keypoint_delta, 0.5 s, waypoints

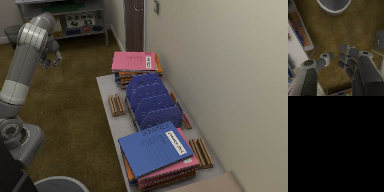R -576 864 1257, -14 99 -1, -99 -14 -2, 13, tips 0 -19 176, 30 17 178, 0 18 178, -30 17 178. Base. Camera 1181, 1 67 74, 100 -1 0

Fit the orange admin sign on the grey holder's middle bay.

R499501501496499500505500500t500500500i500500500m500499500r500500500 B630495456
